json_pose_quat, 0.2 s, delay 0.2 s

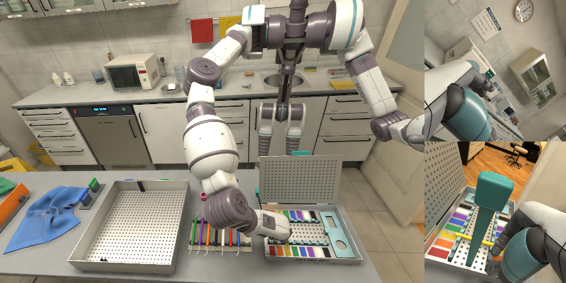R 779 -74 70, -23 1 -97, -1 100 1, 1, tips 21 43 153, 24 74 155, 9 54 92. L 762 230 410, 23 -97 1, -97 -23 -12, 119, tips 21 14 152, 30 -130 154, 6 -130 154. Base. Camera 1140 -125 703, -77 -22 -60, -22 97 -8
{"right": {"position": [0.779, -0.074, 0.070], "rotation": [0.117, 0.007, -0.993, -0.004], "gripper": 0.001, "thumb": [0.021, 0.043, 0.153], "index": [0.024, 0.074, 0.155], "middle": [0.009, 0.054, 0.092]}, "left": {"position": [0.762, 0.230, 0.410], "rotation": [0.407, 0.524, -0.469, 0.583], "gripper": 0.119, "thumb": [0.021, 0.014, 0.152], "index": [0.030, -0.130, 0.154], "middle": [0.006, -0.130, 0.154]}, "base": [0.000, 0.000, 0.000]}

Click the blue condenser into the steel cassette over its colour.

{"right": {"position": [0.787, -0.157, 0.064], "rotation": [0.058, -0.001, -0.993, 0.101], "gripper": 0.002, "thumb": [0.021, 0.042, 0.153]}, "left": {"position": [0.760, 0.229, 0.410], "rotation": [0.407, 0.524, -0.469, 0.582], "thumb": [0.021, 0.013, 0.152]}}
